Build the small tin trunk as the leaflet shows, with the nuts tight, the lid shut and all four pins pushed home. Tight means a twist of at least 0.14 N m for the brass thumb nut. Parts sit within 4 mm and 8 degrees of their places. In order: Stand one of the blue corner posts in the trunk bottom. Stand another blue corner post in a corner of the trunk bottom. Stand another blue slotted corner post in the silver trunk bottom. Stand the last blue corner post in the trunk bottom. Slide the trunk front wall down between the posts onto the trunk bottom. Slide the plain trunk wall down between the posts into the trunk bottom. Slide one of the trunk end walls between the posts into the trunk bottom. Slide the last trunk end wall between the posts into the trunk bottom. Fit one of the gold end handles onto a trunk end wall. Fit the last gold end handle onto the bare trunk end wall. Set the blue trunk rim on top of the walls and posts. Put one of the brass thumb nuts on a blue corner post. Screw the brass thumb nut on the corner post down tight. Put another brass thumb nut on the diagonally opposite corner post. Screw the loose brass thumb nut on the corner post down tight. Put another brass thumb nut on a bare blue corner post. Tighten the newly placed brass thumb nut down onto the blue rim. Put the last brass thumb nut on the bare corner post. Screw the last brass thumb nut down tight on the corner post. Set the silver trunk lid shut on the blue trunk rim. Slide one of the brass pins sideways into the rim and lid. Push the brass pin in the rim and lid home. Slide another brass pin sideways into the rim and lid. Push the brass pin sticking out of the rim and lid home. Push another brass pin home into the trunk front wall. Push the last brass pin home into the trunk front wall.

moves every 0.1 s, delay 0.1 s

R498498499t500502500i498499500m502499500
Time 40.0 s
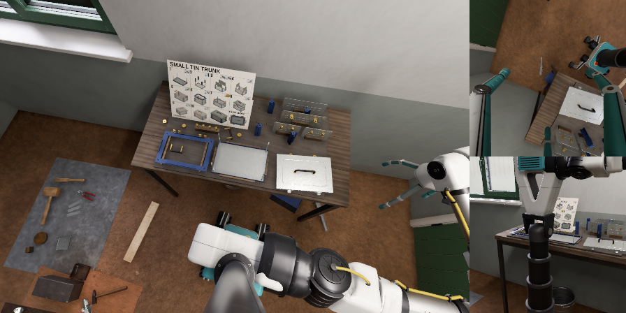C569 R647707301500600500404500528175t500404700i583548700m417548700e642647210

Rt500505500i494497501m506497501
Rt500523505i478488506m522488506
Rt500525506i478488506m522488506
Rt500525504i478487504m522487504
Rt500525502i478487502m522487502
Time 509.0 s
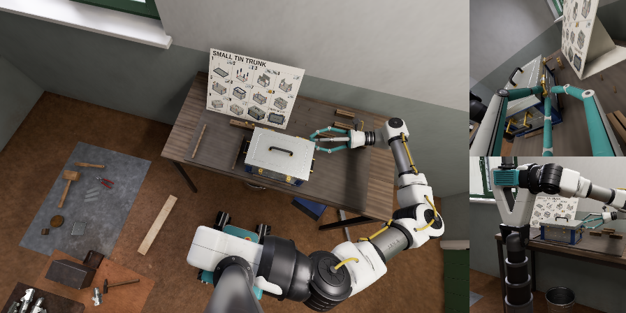C569 R584730360405530510532586539021t500481699i514507699m487508699e634678268

R507499497e498504500
R508498496t500502500
R508497496
R506497496i501501500m499500500
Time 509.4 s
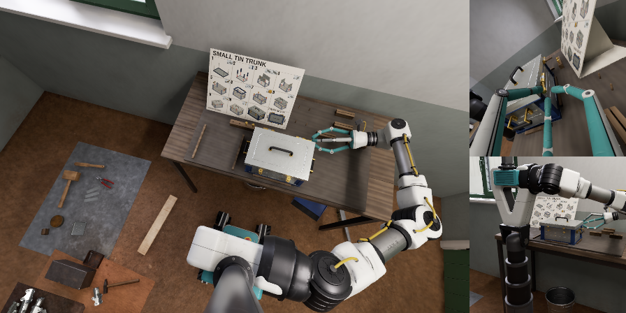C569 R587730359405530510532586539020t500482699i514508699m487508699e634679267

hold
Rt500499501
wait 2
Rt500501500i499500500m501500500
R499499499500499498500t500506500i496498500m504498500
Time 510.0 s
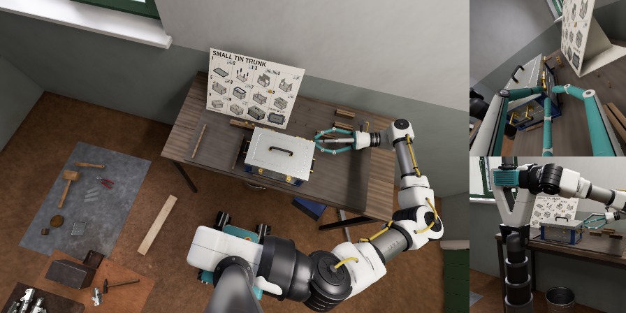C569 R589730359405530510532586539021t500483700i515508700m486508700e634679266

R500500498500497496500
R501500498500494494500t500506500i496497500m504497500
R502501498499493493500t500506500i496497500m504497500
R502501498499494493500t500506500i496497500m504497500
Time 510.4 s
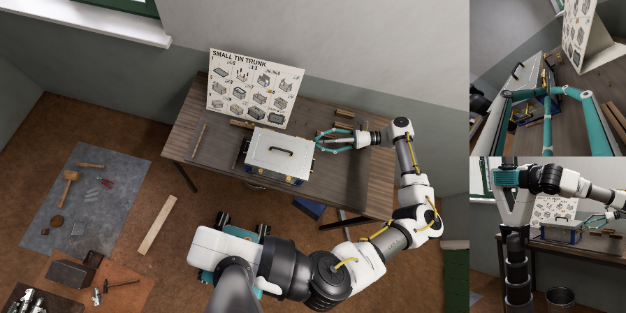C569 R589730358406535506534585541009t500490700i510506700m490506700e634678268

R499501498t500506500i495498500m505498500
R497499498t500504500i495498500m505498500
R496499499i495497500m505497500
R496499500t500506498i494496498m506496498
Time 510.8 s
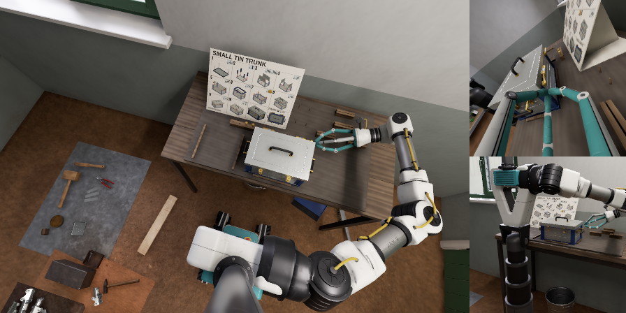C569 R590731358408539502536583542000t500495700i506504700m494504700e633677270

R495499501t500507498i493496497m507495497
R494498500t500506498i494496497m506496497
R494498500t500506498i494496497m506496497
R494498500
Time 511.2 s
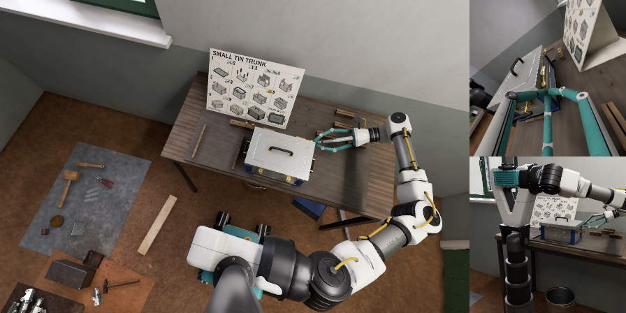C569 R588731358408539502536583541000t500496700i505503700m495503700e633677270

R494498501
R493497501i493496497m507496497
R492496501
R492496501
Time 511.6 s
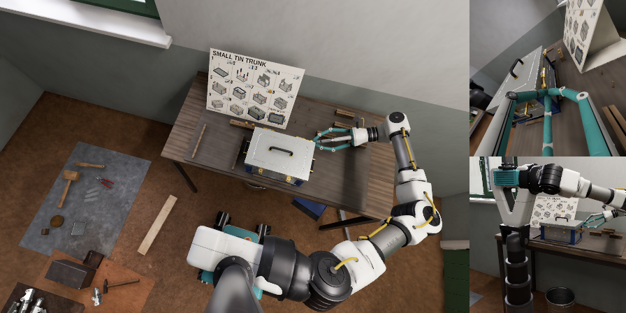C569 R587731358408539502537583541000t500496700i505504700m495504700e633677270

R492496501
R492497501
R491497501
R491498501t500506497i494496497m506496497
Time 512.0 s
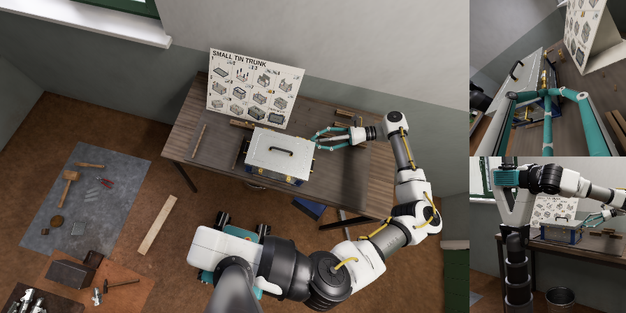C569 R584730359408539502537583541000t500496700i505504700m495504700e633677270

R491498501
R492498501
R493498500t500505498
R494498500
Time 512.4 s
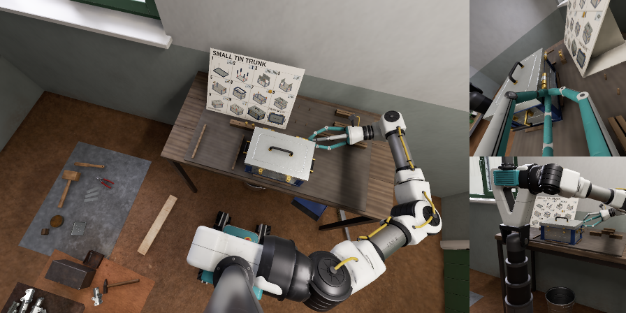C569 R582730360408539502537583542000t500496700i505504700m495504700e633677270

R495499500
R496499500
R495499500
R495498500
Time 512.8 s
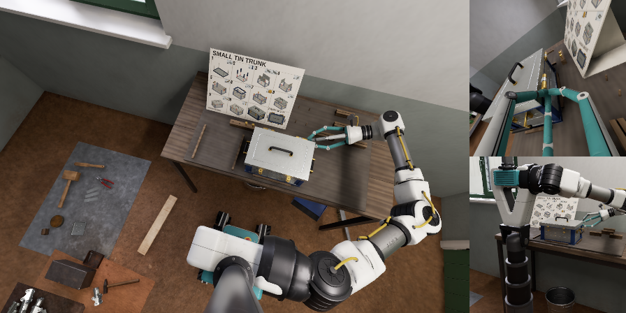C569 R581730360408539502537583541000t500496699i505504700m495504700e633677270

R495498500i494496498m506496498
R498498499
Rt500507497i490494495m510494495
Rt500508497i489493495m511493495
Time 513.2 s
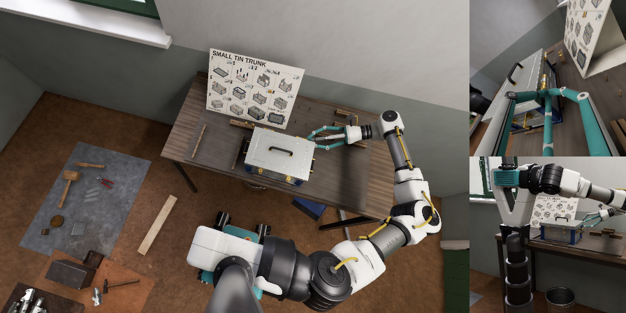C569 R580730360408539502537583541000t500497699i505505700m495505700e632677270

Rt500507497
hold
hold
R505490500t500503499i495497498m505497498
R510481501t500502499
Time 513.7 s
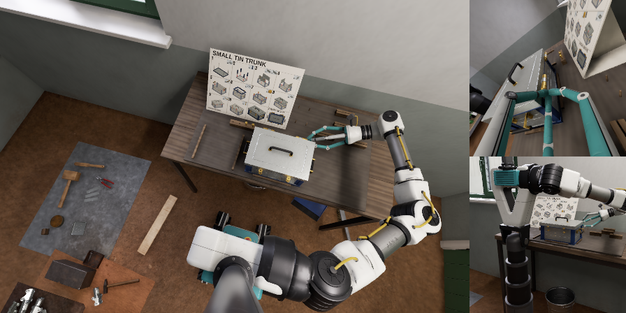C569 R581730360408539502536583541000t500497699i505504700m495504700e633677270

R510468502
R505461500i495497498m505497498
R501459500
R499464499
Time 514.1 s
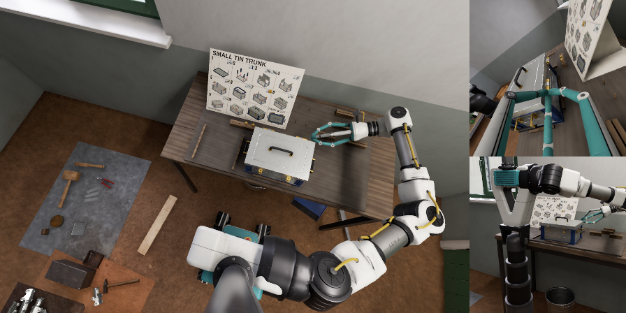C569 R584721361408539502537583541000t500496699i505504700m495504700e634674270

R499476499
hold
R499496499
hold
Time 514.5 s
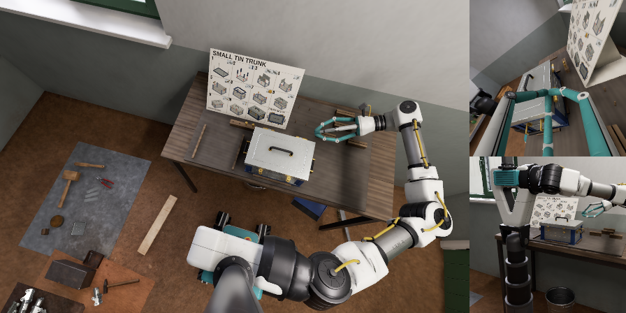C569 R584712361408539502537583541000t500496699i505504700m495504700e635671269

hold
B496502500
B485508500
B471515500
B461521500
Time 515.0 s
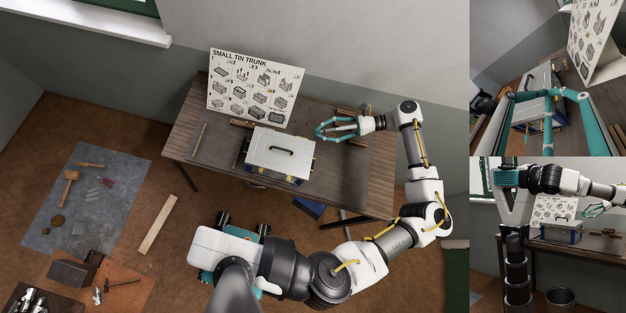C569 R583712360408539502536584541000t500496699i505504700m495504700e633671268

Rt500504499 B459522500
B465519500
B479511500
hold
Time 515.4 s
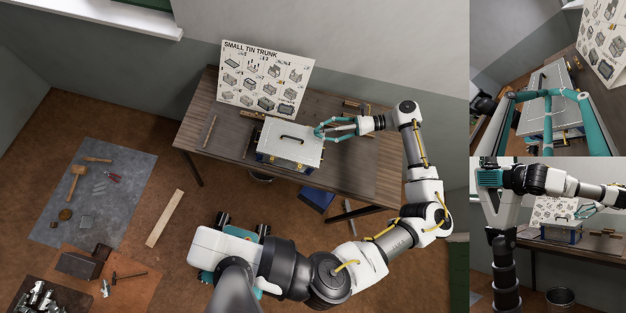C569 R584711361408540502537583542000t500496699i505504700m495504700e636671270

hold
hold
hold
hold
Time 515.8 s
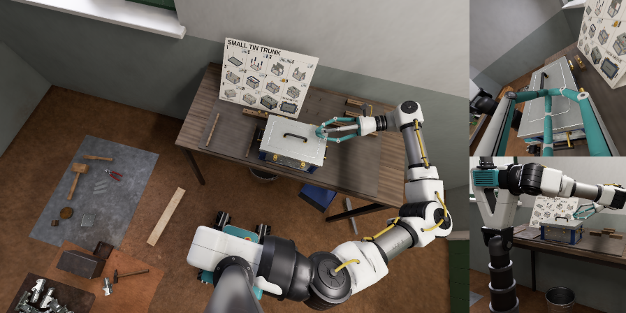C569 R585712360408539502536583541000t500496699i505504700m495504700e636671268

hold
hold
hold
hold
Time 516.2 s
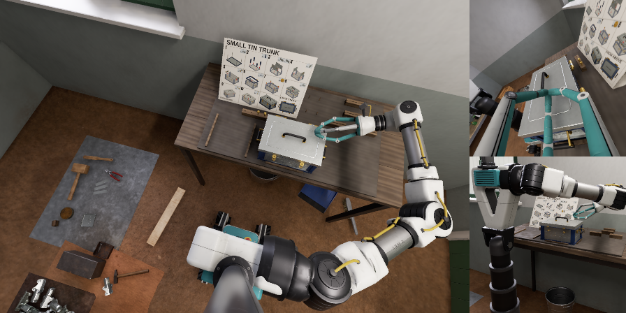C569 R584712361408539502536583541000t500496699i505504700m495504700e635671269

hold
hold
R490498505503498497500t500502498i496498498m504498498
R481498513508496494500t500494499i503502499m497502499
R469496521514493489500t500486500i510506500m489506500
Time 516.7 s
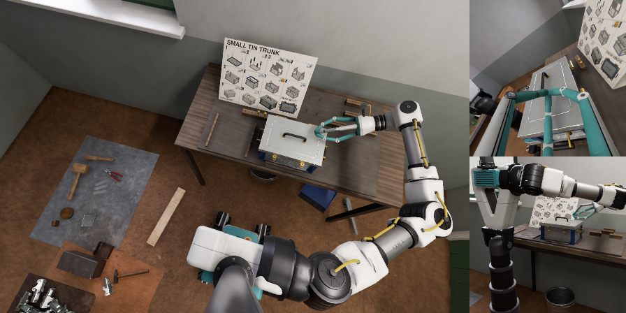C569 R584712361408540502537583542000t500496699i505504700m495504700e635671269

R463496526519490485500t500484501i512507501m487507501
R460495528523486482500t500490501
R459496529526482479500i504502500m496502500
R461495528526480478500e484487532
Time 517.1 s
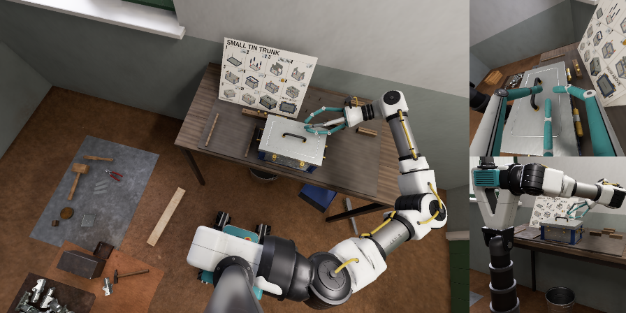C569 R573712369415553501542566562028t500479699i516511700m483511700e632670276

R462495526526478478500m500499500
R464495524524476478500i500499500
R465496523522475478500t500501500m501499500
R466497523520474477500
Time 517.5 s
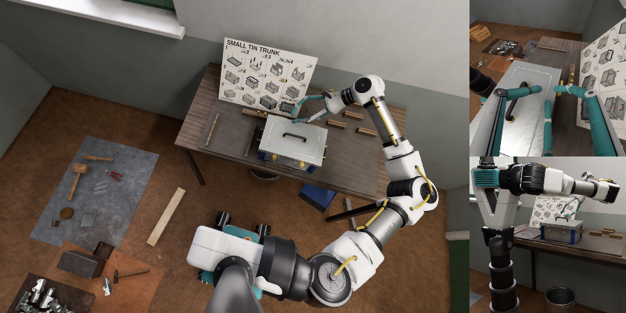C569 R561712379432573501535532588029t500479699i518511700m482511700e626666288

R466497523519472477500
R465498523517471478500
R464500523515470478500e461482539
R463503524512469478500
